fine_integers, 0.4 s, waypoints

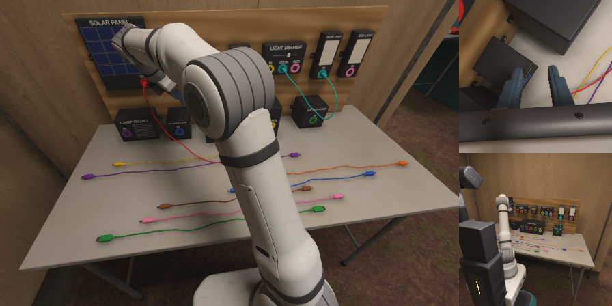R 643 223 215, 38 -34 -86, -77 -63 -9, 31. Base. Head -8 44. Camera 5 138 550, 71 -10 -70, -14 -99 0
64293,22310,21546,26030,-12777,7619,3076,0,0,0,-1413,7688

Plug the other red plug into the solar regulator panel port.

60497,16449,18107,21720,-17371,6289,3076,-8,0,0,-1415,7689
